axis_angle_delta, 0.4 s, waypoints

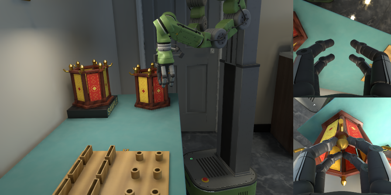R 395 85 216, 12 -13 -98, 73 69 0, 15, tips 18 -15 146, 18 17 147, -18 7 146, -18 -7 146. L 438 322 193, 0 0 -100, -2 100 0, 32, tips 18 24 146, 18 -24 146, -18 -25 147, -18 24 147. Base. Camera 681 1294 455, -14 -94 -31, -98 17 -6

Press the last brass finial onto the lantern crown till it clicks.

right position: 0.0 0.0 0.0; rotation: 0.37 0.90 -0.24 0.1; gripper: 3.6; thumb: 0.0 -1.1 0.0; index: 0.0 0.9 0.0; middle: 0.0 1.6 0.0; ring: 0.0 -1.6 0.0
left position: 0.0 0.0 0.0; index: 0.0 0.0 0.0; middle: 0.0 0.0 0.0; ring: 0.0 0.0 0.0
base: 0.0 0.0 0.0
